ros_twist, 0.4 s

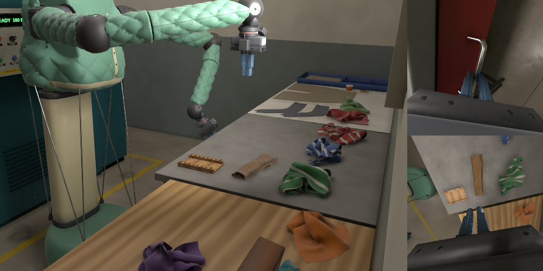R 934 -113 1174, 0 1 -100, 100 4 0, 9. L 593 344 707, 67 4 -74, -74 -5 -67, 12. Base. Camera 1479 -1346 1393, -47 82 -32, 86 51 2

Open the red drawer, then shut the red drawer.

right_twist: {linear: {x: 0.000, y: 0.000, z: 0.000}, angular: {x: 0.00, y: 0.00, z: 0.00}}
right_gripper: {position: 0.010}
left_twist: {linear: {x: -0.027, y: -0.002, z: 0.001}, angular: {x: 0.00, y: 0.00, z: 0.00}}
left_gripper: {position: 0.000}
cmd_vel: {linear: {x: 0.000, y: 0.000}, angular: {z: 0.000}}
